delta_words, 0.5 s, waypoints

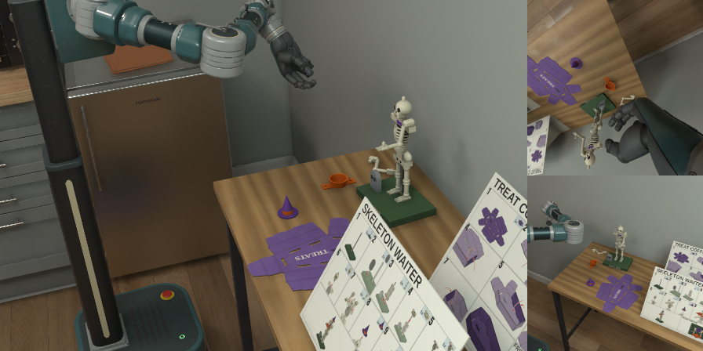R 50 784 1768, 65 22 -72, 0 95 30, 21, tips 15 29 124, 23 65 126, 6 65 125, -10 40 66, -22 39 59. Base. Camera 1903, -4 51 86, 100 8 0

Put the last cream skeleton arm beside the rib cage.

R right 0 tipaway 0 close 1t500500500i500500500m500500500r500500500l500500499 B509601465
